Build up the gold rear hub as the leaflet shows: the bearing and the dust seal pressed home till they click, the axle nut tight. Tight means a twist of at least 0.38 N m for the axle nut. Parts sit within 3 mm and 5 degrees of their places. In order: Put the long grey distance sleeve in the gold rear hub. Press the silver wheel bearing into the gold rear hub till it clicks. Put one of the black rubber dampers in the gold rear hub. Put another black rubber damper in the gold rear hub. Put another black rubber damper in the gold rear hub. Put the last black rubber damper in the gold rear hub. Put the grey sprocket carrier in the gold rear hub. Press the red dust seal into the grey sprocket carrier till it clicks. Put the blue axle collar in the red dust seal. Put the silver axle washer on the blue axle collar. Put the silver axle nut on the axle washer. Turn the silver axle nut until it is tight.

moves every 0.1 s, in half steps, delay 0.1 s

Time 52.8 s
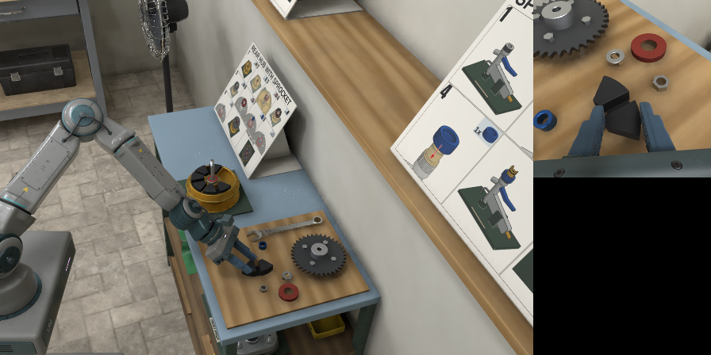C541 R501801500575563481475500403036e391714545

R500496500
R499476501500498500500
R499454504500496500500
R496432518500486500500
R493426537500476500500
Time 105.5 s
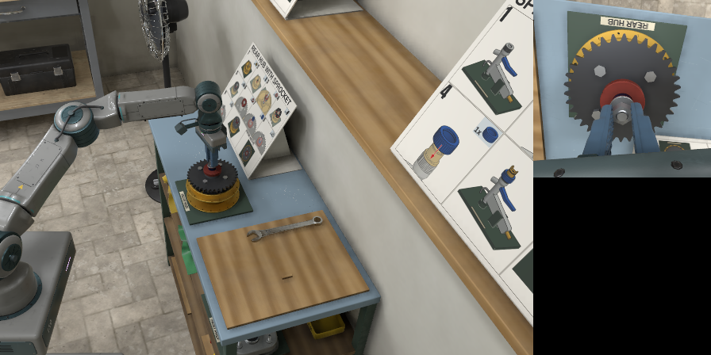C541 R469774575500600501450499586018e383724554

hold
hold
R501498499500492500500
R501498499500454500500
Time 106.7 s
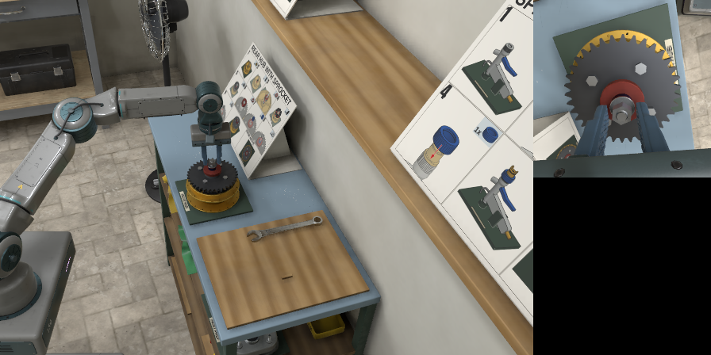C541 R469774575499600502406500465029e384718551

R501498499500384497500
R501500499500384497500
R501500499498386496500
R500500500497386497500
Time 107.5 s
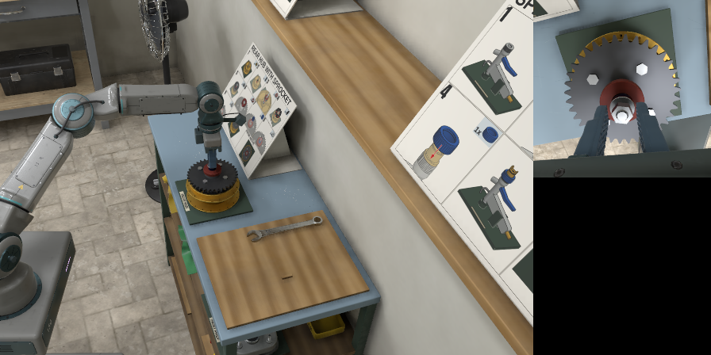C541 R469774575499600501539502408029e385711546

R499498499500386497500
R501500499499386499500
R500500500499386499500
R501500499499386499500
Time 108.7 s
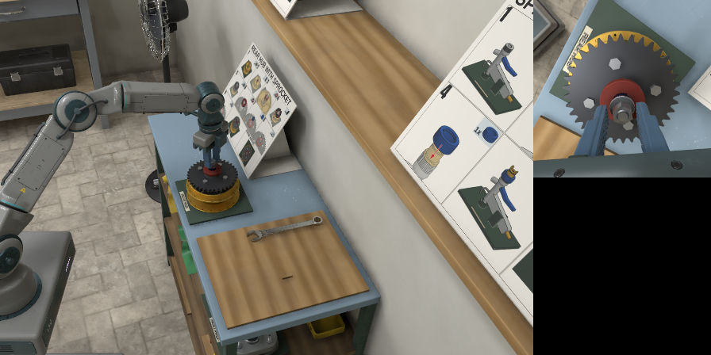C541 R469774575499600501550499587029e389703538

R500500500500500500471
hold
hold
hold
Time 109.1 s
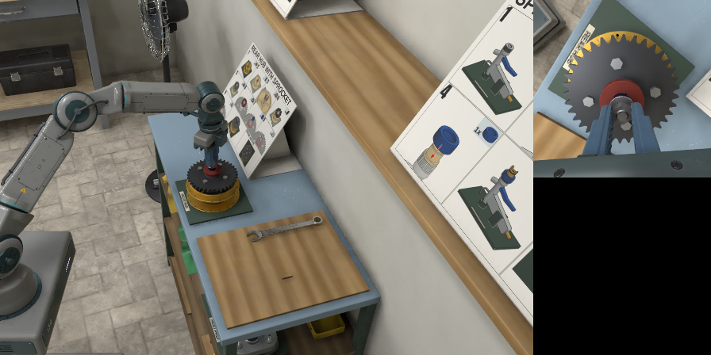C541 R469774575499600501549499587018e389703538

R499500499500508500500
R499500499501546501500
R499500499501586501500
R499500499501610501500
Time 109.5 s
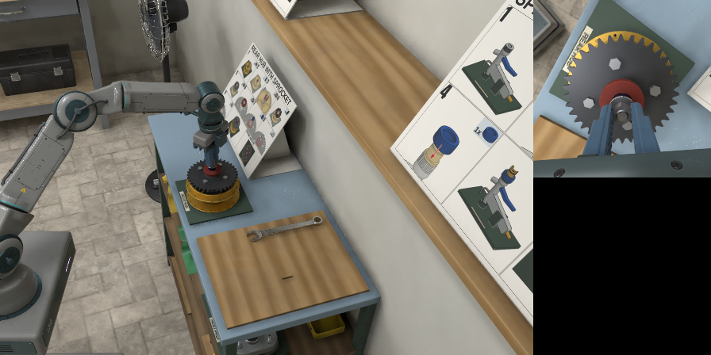C541 R469774575499600501566499575018e388704539

R500500500503614503500
R500500500503616503500
R500500500503614503500
R500500500501614501500
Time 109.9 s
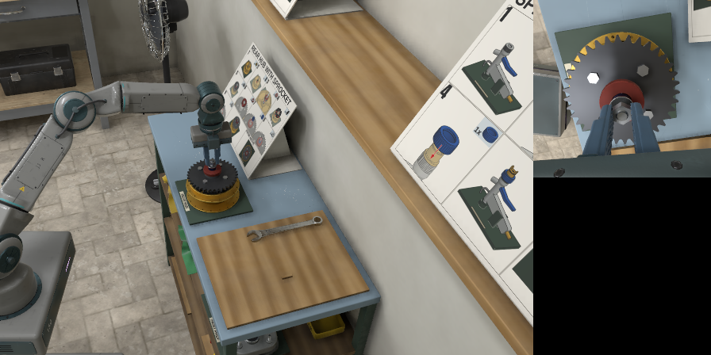C541 R469774575499600501600501505018e387707542

R500500500501614501500e489522520
R500500500501616501500
R500500500501614501500
R500500500503614503500
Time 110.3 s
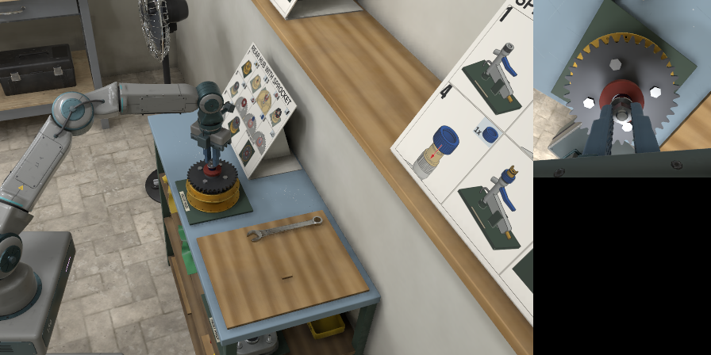C541 R469774575500600501573501432018e385711546

R500500500503614503500
R500500500503614503500
R500500500503614503500
R500500500503614503500
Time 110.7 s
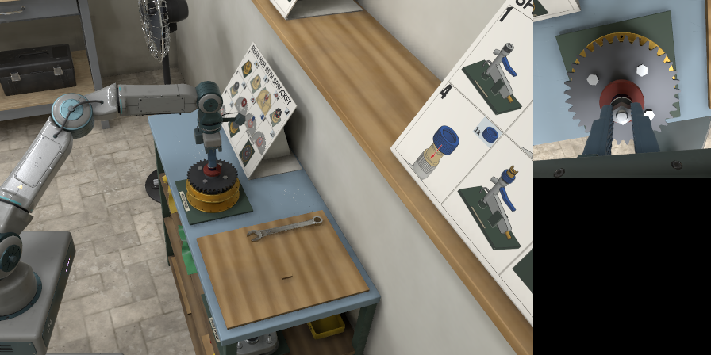C541 R469774575500600501502501400018e384714548

R500500500503616503500
R500500500503616503500
R500500500503614503500
R500500500503614503500
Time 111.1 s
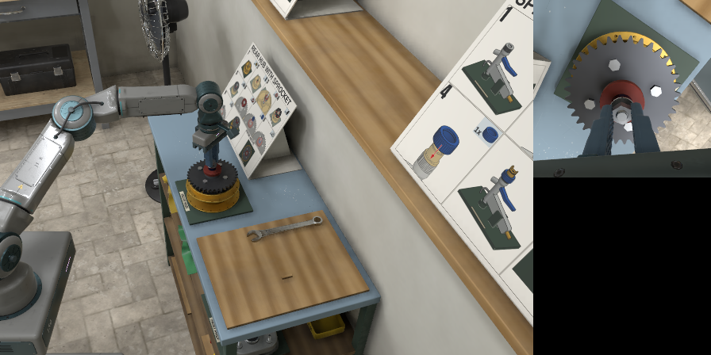C541 R469774575499600501429500430018e384717550

R499500499503614503500
R499498499504614501500
R499498499501614501500e497520511
R499498499501614501500
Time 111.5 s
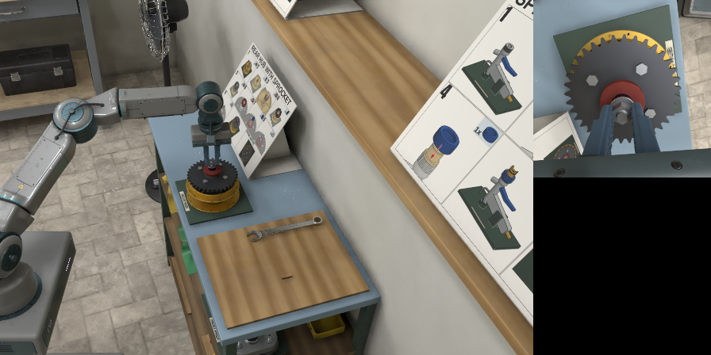C541 R469774575499600502400499502018e384721552

R499498499501616501500
R499498499503616503500
R499498499503606503500
R497498500503568503500
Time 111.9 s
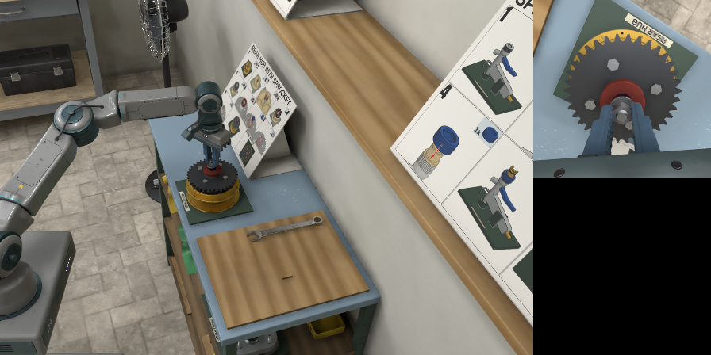C541 R469774575500600501433499574018e383724554

R497498500501528501500
hold
hold
R497498500501500501515
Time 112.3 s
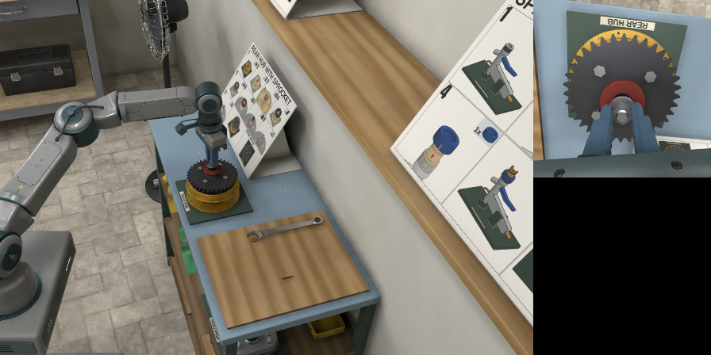C541 R469774575500600501450499586018e383724554

R497498500501500501511
hold
hold
R501502499500492500500
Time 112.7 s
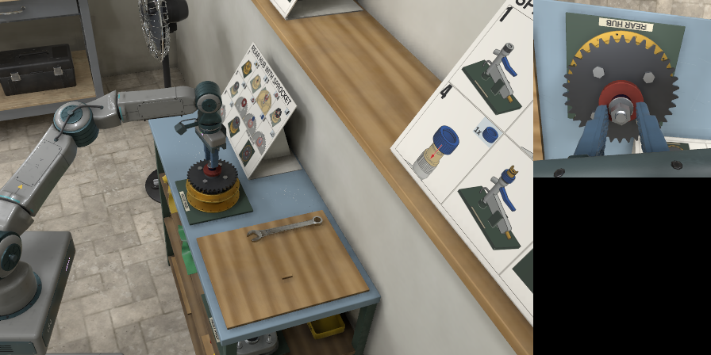C541 R469774575500600502450498587029e383724554

R501500499499454499500
R501500499499414499500
R500500500499390499500
R500500500499386499500e500490494
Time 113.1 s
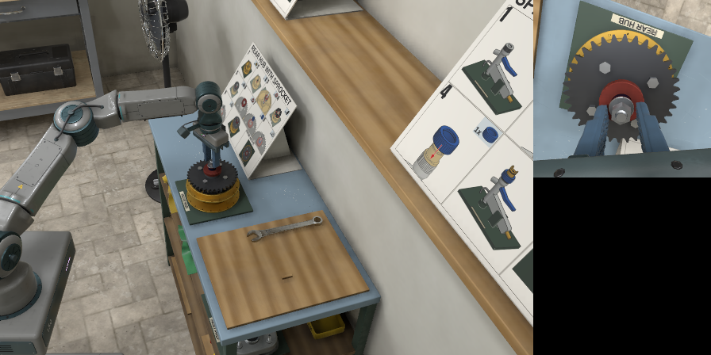C541 R469774575499600502420498561029e383722553

R500500500497386497500
R501500499497386497500
R499498499500386497500
R499498499500386497500
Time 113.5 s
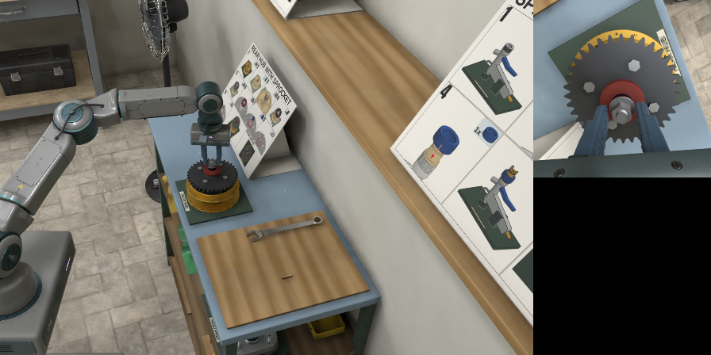C541 R469774575499600501401499485029e384719551

R500500500499386499500
R500500500499384499500
R501500499500384497500e501488493
R500498497498386496500
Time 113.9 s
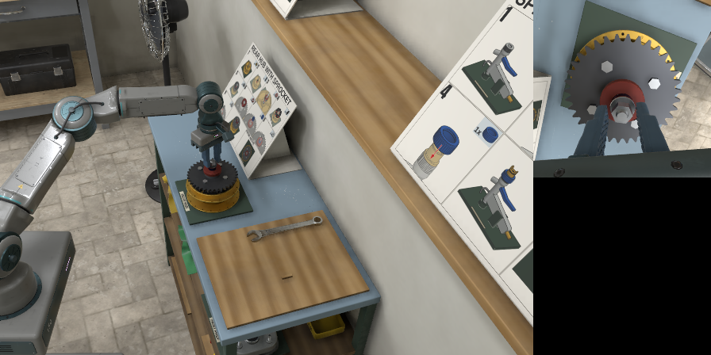C541 R469774575499600502443501418029e384716549

R500500500498386496500
R500500500499386499500
R501500499499386499500
R500498500499386499500
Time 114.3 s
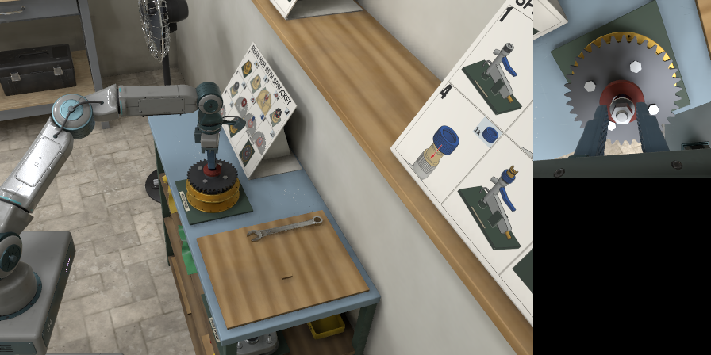C541 R469774575499600502520502402029e385713547

R500500500500386497500
R500500500500386497500
R500500497500386497500
R499498499497386497500
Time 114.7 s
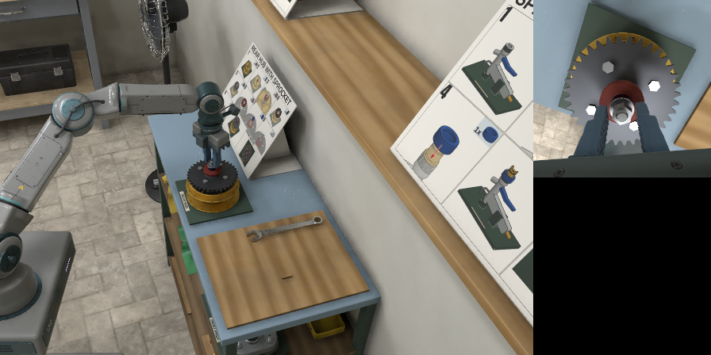C541 R469774575499600502584502446029e386709544

R501500499497386497500
R501500501499384499500e507488487
R500500500499384499500
R499500499500386497500
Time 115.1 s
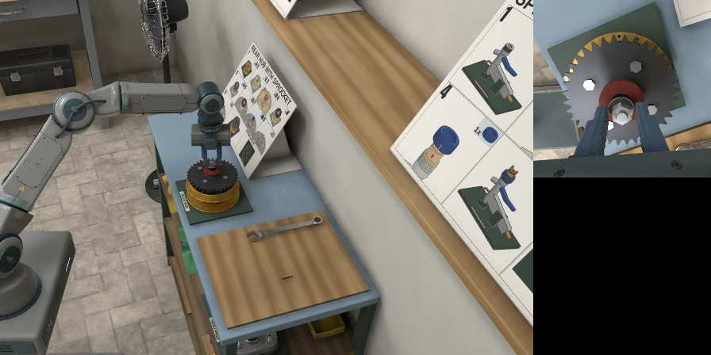C541 R469774575499600501597500524029e387706541

R500500497500386497500
R501498499499394499500
R500500500499430499500
R500500500
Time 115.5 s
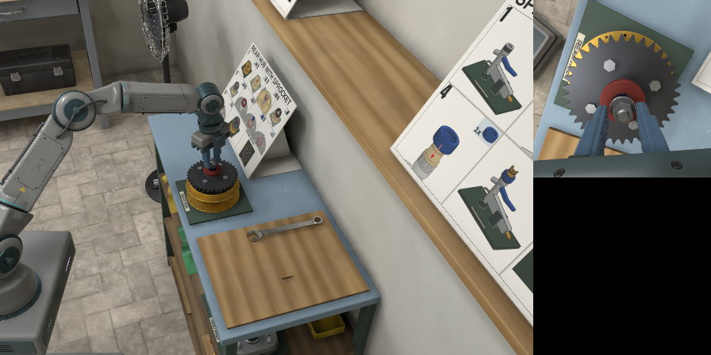C541 R469774575500600502554499584029e389703538

hold
R500498500500500500471
R500500500
hold
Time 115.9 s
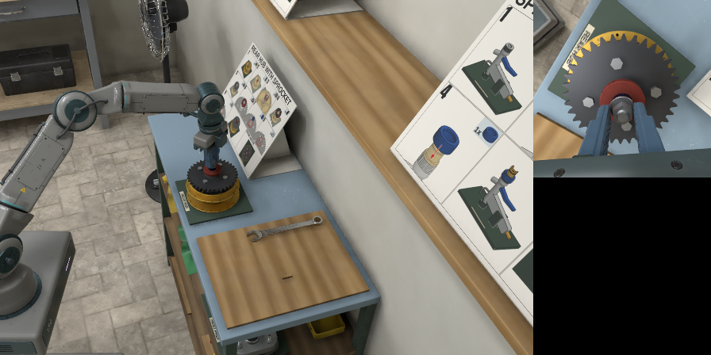C541 R469774575500600502549499587018e389702538

hold
R499500499500508500500
R499500499501546501500
R499500499501586501500
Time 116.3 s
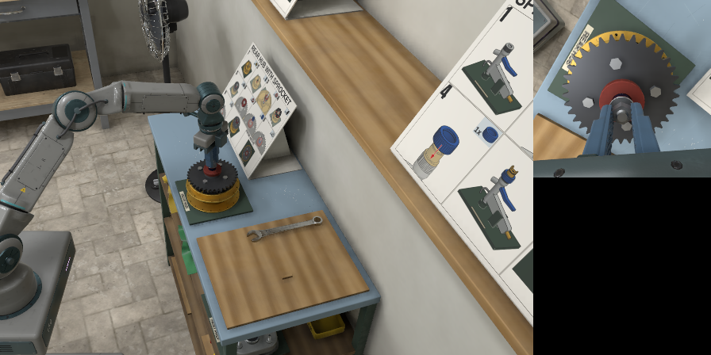C541 R469774575500600502559499581018e389703538

R499500499502610504500
R500500500503614503500
R500500500501614501500
R500498500501614501500e488520522
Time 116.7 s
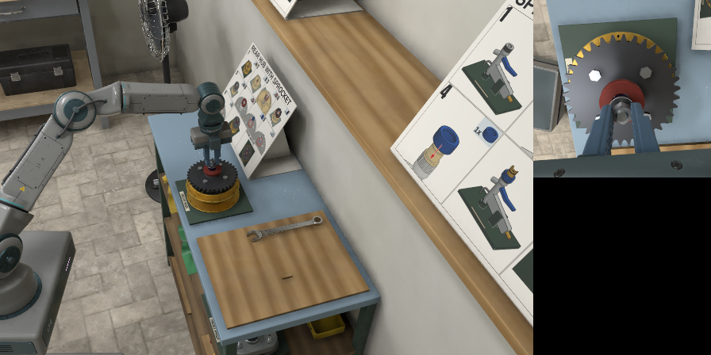C541 R469774575499600501599501516018e387706542

R500498500501614501500
R500498500501614501500
R500498500501614501500
R500498500501616501500
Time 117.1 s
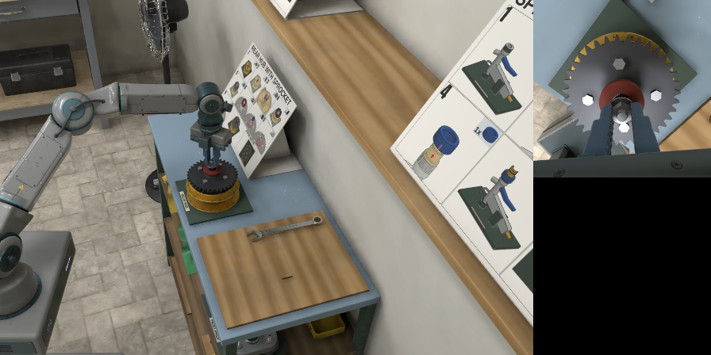C541 R469774575499600501580501440018e385710546

R500498500503616503500
R500498500503614503500
R500498500503614503500
R500498500503614503500
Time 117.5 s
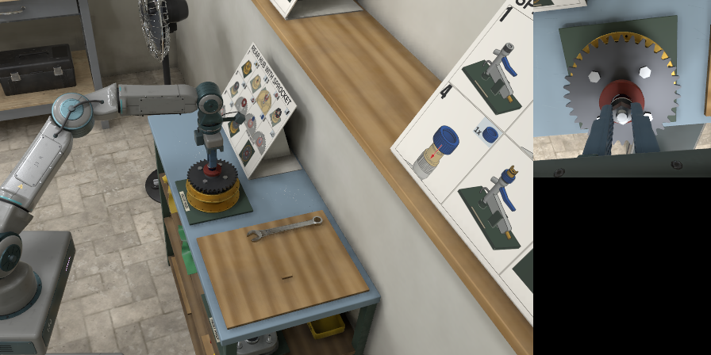C541 R469774575500600501511501401018e384713548

R500498500503614503500
R500498500503614503500
R500498500503614503500
R500498500503614503500e497522511
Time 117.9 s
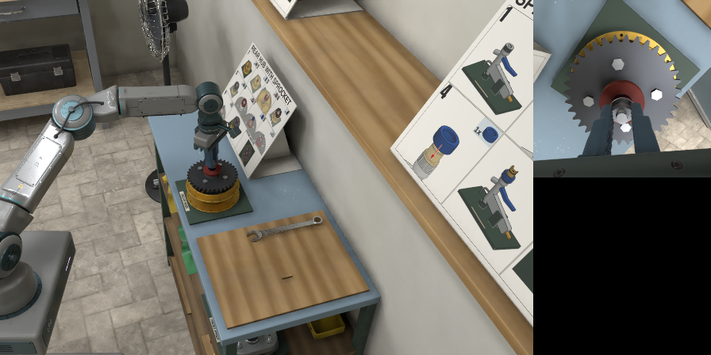C541 R469775575499600501437500423018e384717550

R500498500503616503500
R500498500501616501500
R499498499501614501500
R499498499501614501500
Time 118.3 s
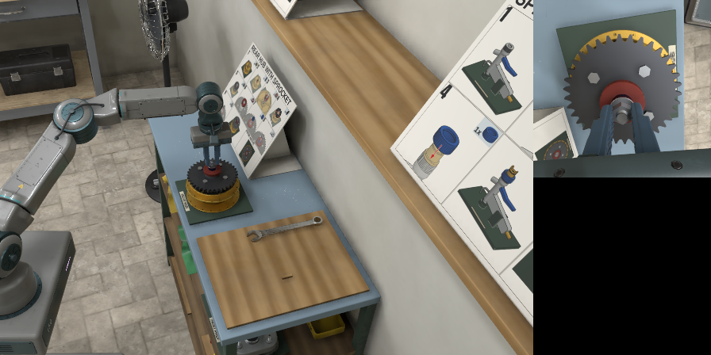C541 R469775575499600501400499493018e384721552

R499498499503614503500
R499498499503614503500
R499498499503614503500
R499498499501608501500
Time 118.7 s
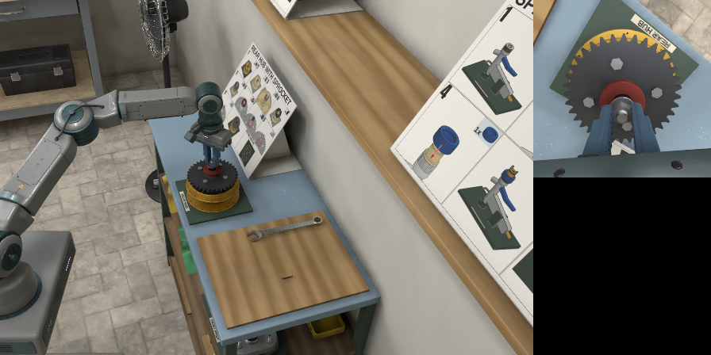C541 R469775575500600501425499567018e383723553

R497498500501570501500
R497498500501528501500
hold
hold
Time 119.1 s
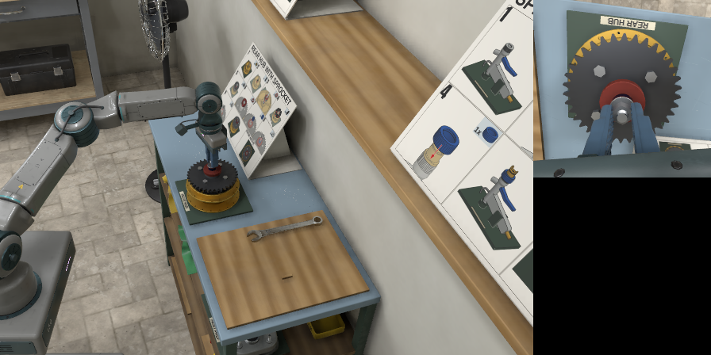C541 R469775575500600501450499586018e383724554

R497498500501500501515
R497498500501500501511
hold
hold
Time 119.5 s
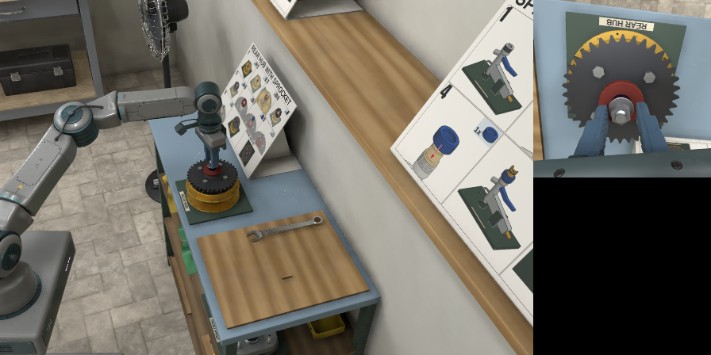C541 R469774575500600502450499587029e383724554

R501500499500492500500
R501500499500454500500
R500500500499414499500e503496497
R499500499499390499500
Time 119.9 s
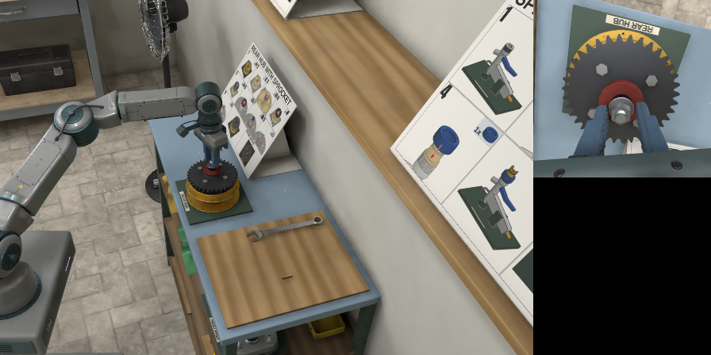C541 R469774575499600502427498568029e383723553

R499500499497386497500
R501498499499386499500
R501500499499386499500
R500500500500386497500
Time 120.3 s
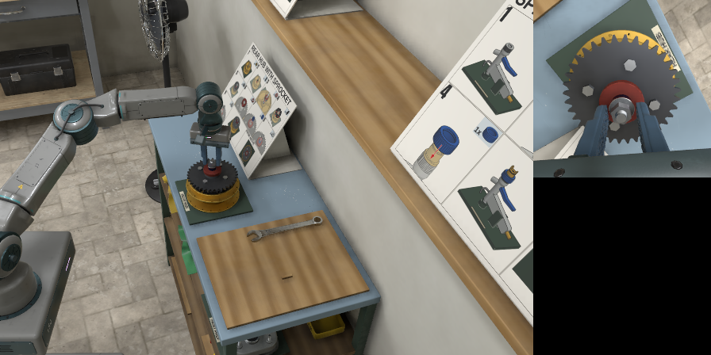C541 R469775575499600502400499495029e384720552

R499498499498386496500
R500498500498386496500
R500500500499384499500e503490494
R501500499499384499500
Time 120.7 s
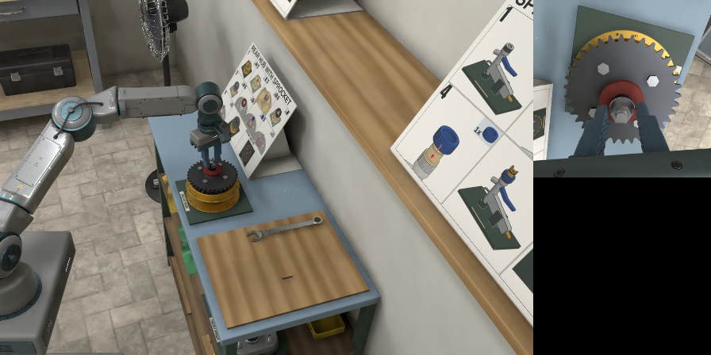C541 R469774575499600502435501424029e384717550

R501500499499386499500
R501500499500386497500
R499500499500386497500
R499500499498386496500
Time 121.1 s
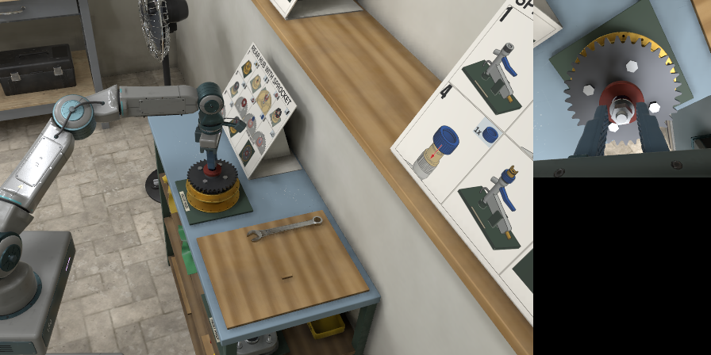C541 R469775575499600502510502400029e385714548

R500498500498386496500
R500500500499386499500
R500500500499386499500
R501500499499386499500
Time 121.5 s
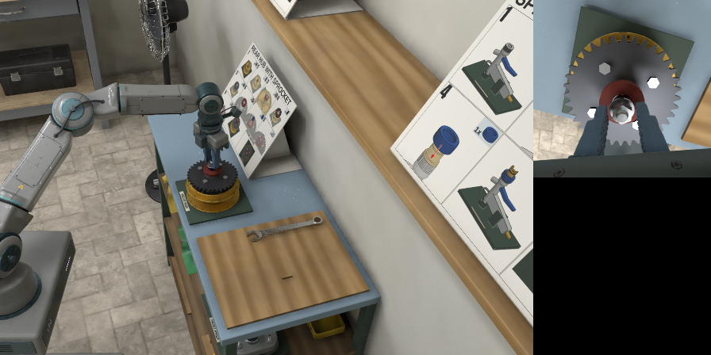C541 R469775575499600501578502438029e386710545

R500498500500386497500
R500498500500386497500e504486487
R500500500500386497500
R500500500497386497500
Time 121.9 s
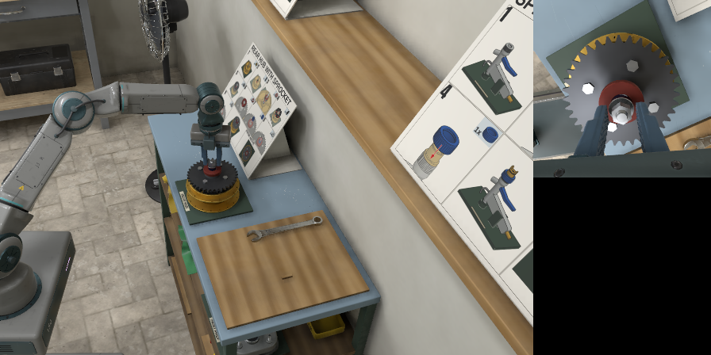C541 R469775575499600502599500513029e387707543

R501500499499386499500
R500500497499384499500
R500500497499392499500
R500500500499430499500
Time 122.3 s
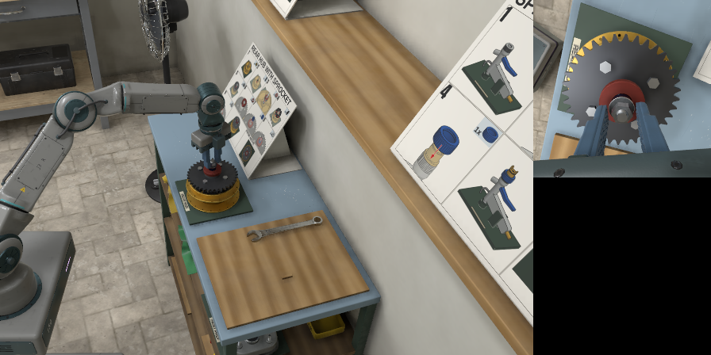C541 R469775575499600501560499580029e389703539

hold
R499500501500496500500
R497500500500500500471
hold
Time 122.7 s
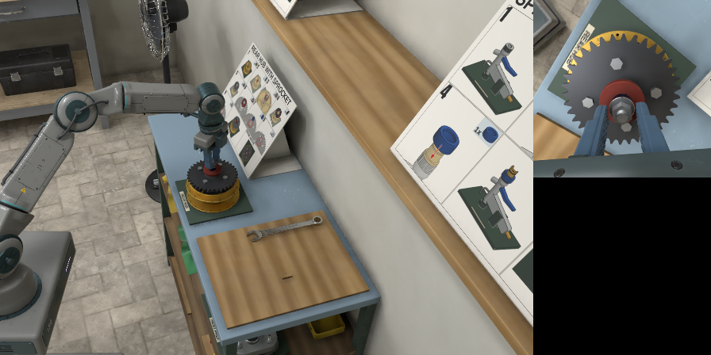C541 R469775575499600501549499587020e389703538

hold
hold
R501500499500508500500
R501500499501544501500
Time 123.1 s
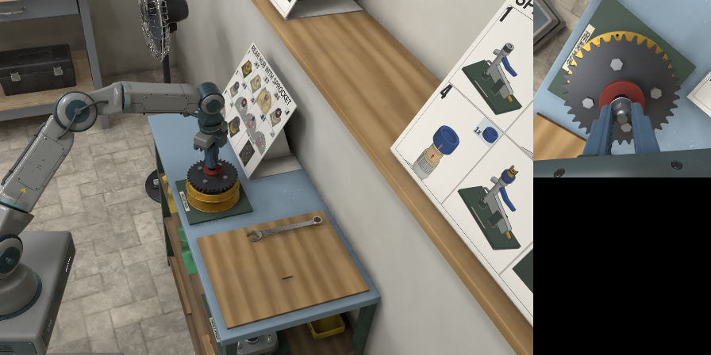C541 R469775575499600501551499586018e389703538

R500500500501586501500
R500500500501610501500
R500500500501614501500
R500498500503614503500
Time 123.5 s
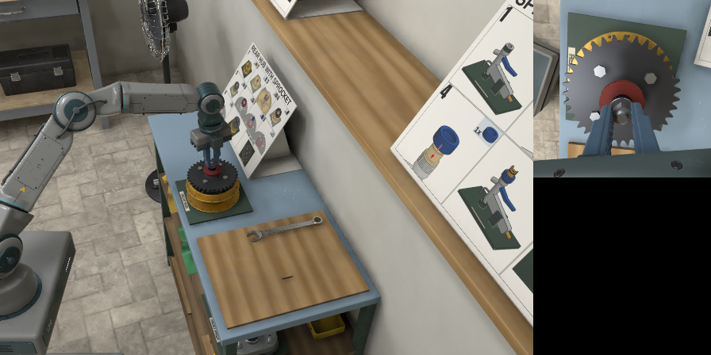C541 R469775575499600501594500535018e387706541

R500498500503614503500e489520520
R500498500501614501500
R500498500501614501500
R500498500501614501500
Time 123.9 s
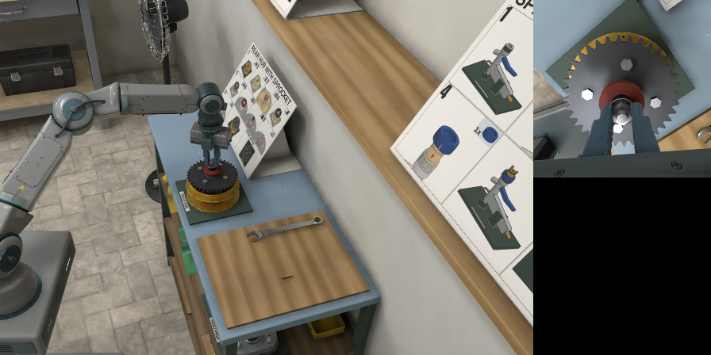C541 R469775575499600501590501457018e386710545

R500498500503616503500
R500498500503616503500
R500498500503614503500
R500498500503614503500
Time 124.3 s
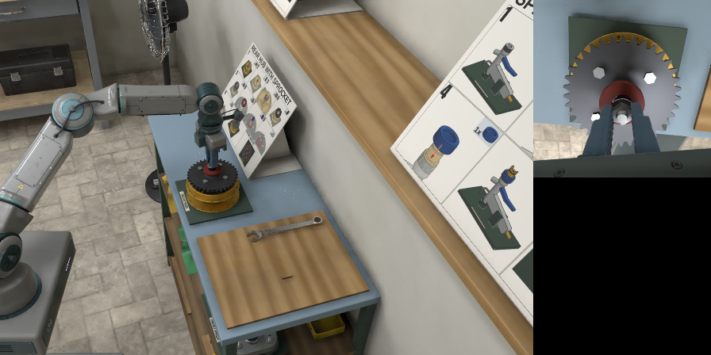C541 R469775575500600501531501405018e384713548

R500498500503614503500
R500498500503614503500
R500498500503614503500
R500498500503614503500
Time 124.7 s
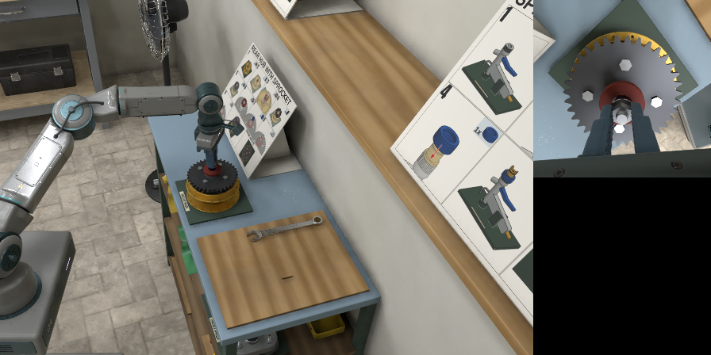C541 R469775575499600501453501412018e384716550

R500498500503614503500
R500498500503614503500e499520510
R500498500503616503500
R500498500501616501500
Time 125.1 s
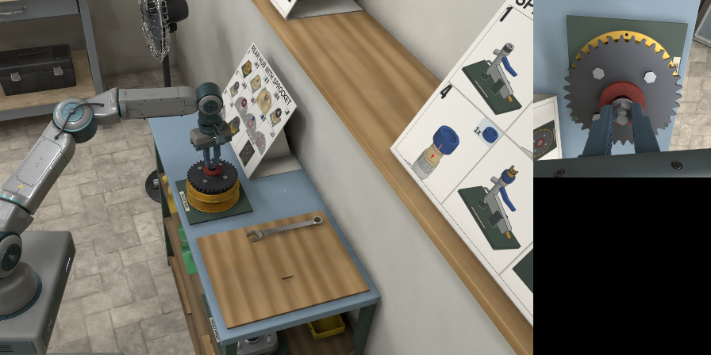C541 R469775575499600501404500473018e384720552

R499498499501614501500
R499498499503614503500
R497498500503614503500
R497498500503614503500
